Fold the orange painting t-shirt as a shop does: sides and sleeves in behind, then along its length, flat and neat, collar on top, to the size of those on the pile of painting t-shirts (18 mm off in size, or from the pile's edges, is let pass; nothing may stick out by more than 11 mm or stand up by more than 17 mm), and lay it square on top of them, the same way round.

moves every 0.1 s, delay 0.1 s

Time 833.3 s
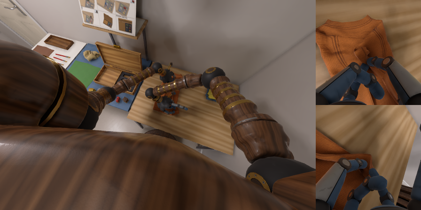C569 R537722324569569478468501405015t500481679i640500661m500516680r526500613e571610327 L537723400552584515583446511000t500508678i474500614m500489679r360500660e421651323 E518569

Rt500495500m500505501
Rt500500498m500505500
Rt500503497m500505500
Rt500504497m500505500
Rm500503499
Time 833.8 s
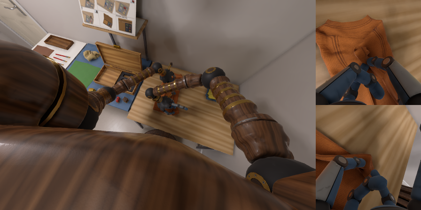C569 R537722324569569478468501405026t500477677i640500661m500523680r526500613e571610327 L537723400552584515583446511000t500508678i474500614m500489679r360500660e421651323 E518569

Rt500501499
hold
Lt500510502m500495500
hold
Lt500510502
Lt500509501m500495500
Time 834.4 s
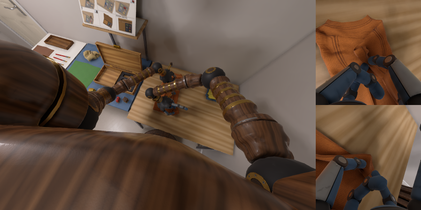C569 R537722324569569478468501405027t500479676i640500661m500525679r526500613e571610327 L537723400552584515583446511009t500515679i474500614m500486678r360500660e421651323 E518569

Lt500505500m500496500
Lt500502499
Lt500498498
Lt500497497
Lt500497497
hold
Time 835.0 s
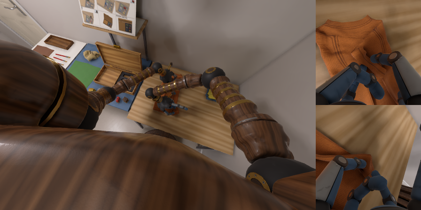C569 R537722324569569478468501405027t500479676i640500661m500525679r526500613e571610327 L537723400552584515583446511019t500519676i474500614m500481679r360500660e421651323 E518569

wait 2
R499495500501501503500 L500497499500501501500t500500501
R498490500502501505500 L500495499500502503500
R499488500502500506500 L500493499500502504500e501491515
R500488500502500507500 L500493498499502505500t500501500
R500489501503500507500 L500492499499503506500
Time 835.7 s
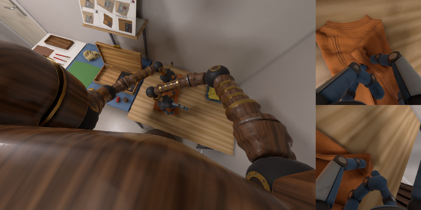C569 R537718324564574479467501405027t500479676i640500661m500525679r526500613e576607327 L537721400550586513586449510018t500519677i474500614m500481679r360500660e421649326 E518569

R501491501503500508500 L501492499499503506500
R504492500502500508500 L500491499500503506500
R508492500502500508500 L501490498499504507500t500499500
R511493499503500509500 L501490499499504508500
R514494498503501509500e534489494 L501490499499504508500
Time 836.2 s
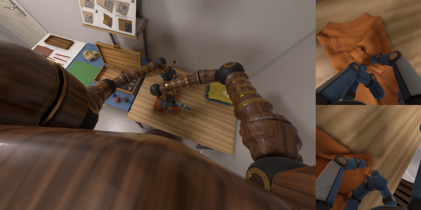C569 R538714325552583483468501405027t500479676i640500661m500525679r526500613e590602327 L537717400540591509591460505019t500519676i474500614m500481679r360500660e423643334 E518569

R517495498503501509500e535487493 L501489499499504508500
R517495498503500509500e536490490 L501489499499504508500
R517496498503500509500 L502490499499504508500
R517498498503500509500 L503489498499504508500
R517500498503500509500 L503489498499504508500
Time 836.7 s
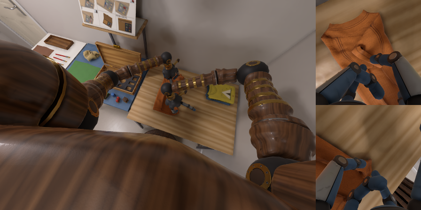C569 R545711325537592488467501406027t500479676i640500661m500525679r526500613e609596322 L536712400526596505596474498018t500519676i474500614m500481679r360500660e428635344 E518569

R516502498502500509500 L503490498499504508500
R515504498502500508500 L503491498499504507500e517484516
R514506498503500508500 L503490499500503507500
R511506498503500508500 L503491498500503507500
R508506498503501508500 L504492497499503506500
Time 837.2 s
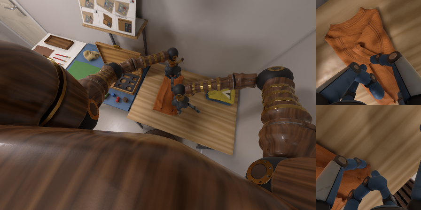C569 R553714325522597493467500406027t500479676i640500661m500525679r526500613e626594313 L537707399513599502599488492018t500519676i474500614m500481679r360500660e435628352 E518569

R504507498503501508500 L503492498499503506500
R501508498502500507500 L502492499499502505500
R500508499502500506500 L502494498500502504500
R500508500502500506500 L501495499500502504500
R500505499
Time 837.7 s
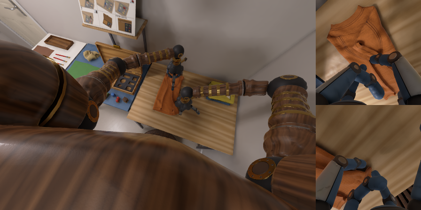C569 R554718325508600497466500406027t500479676i640500661m500525679r526500613e636596304 L538704399503600500599498487018t500519676i474500614m500481679r360500660e441623356 E518569

R500501498501500501500
R499499499
hold
hold
hold
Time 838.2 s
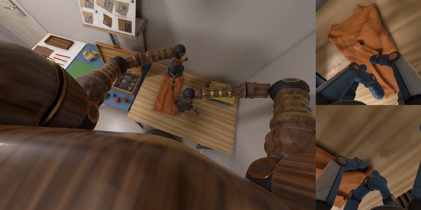C569 R555719325505600499467500406027t500479676i640500661m500525679r526500613e638597301 L539703399501600500599500486018t500519676i474500614m500481679r360500660e443622357 E518569

R499500499
L499500499
hold
L499499499
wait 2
Rt500506502m500495500
hold
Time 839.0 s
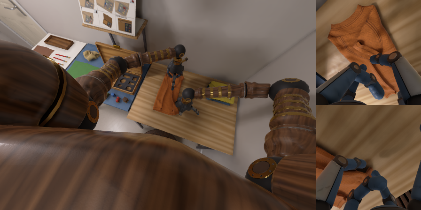C569 R554720325505600499467500406026t500479676i640500661m500525679r526500613e638597302 L539703399501600500599499486018t500519676i474500614m500481679r360500660e443622357 E518569

Rt500508500m500495500
Rm500495500
Rm500495500
Rm500495500
hold
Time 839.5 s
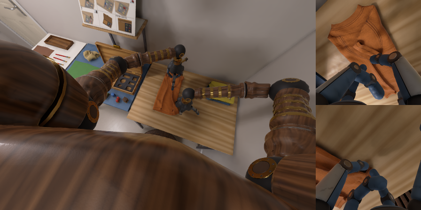C569 R554720325505600499467500406010t500488677i640500661m500517679r526500613e638597302 L539703399501600500599500486018t500519676i474500614m500481679r360500660e443622357 E518569

hold
hold
R496503500
R493506501
R491506502
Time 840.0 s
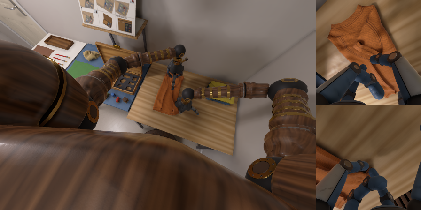C569 R553721325505600498467500406007t500488677i640500661m500515679r526500613e637598302 L539703399501600500599500486018t500519676i474500614m500481679r360500660e443622357 E518569

R491504502
R490501501
R488499501
R487499500
R487500500
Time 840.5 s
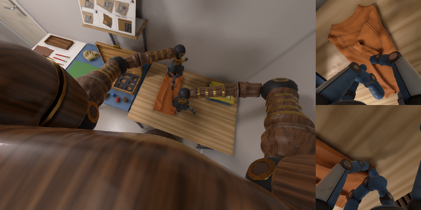C569 R548722326505600498467500406007t500488677i640500661m500515679r526500613e633601304 L539703399501600500599500486018t500519676i474500614m500481679r360500660e443622357 E518569

R487500501
R487499500
R487499499
R486500499
R486501499
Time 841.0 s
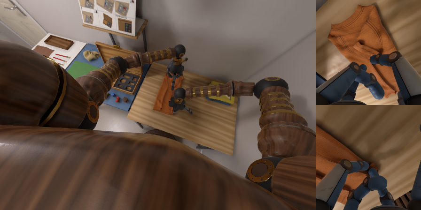C569 R541722326505600498467500406007t500488677i640500661m500515679r526500613e628604307 L539703399501600500599500486018t500519676i474500614m500481679r360500660e443622357 E518569

R487502499
R487502499
R487503498
R486503498
R486503497
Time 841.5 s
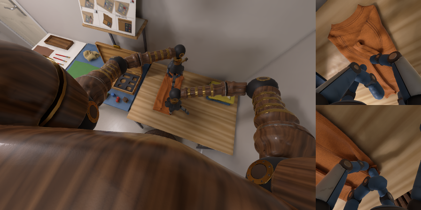C569 R533724326505600498467500406007t500488677i640500661m500515679r526500613e622607310 L539703399501600500599499486018t500519676i474500614m500481679r360500660e443622357 E518569

R486503497
R486503498
R487502498e488502506
R487501498
R486500498
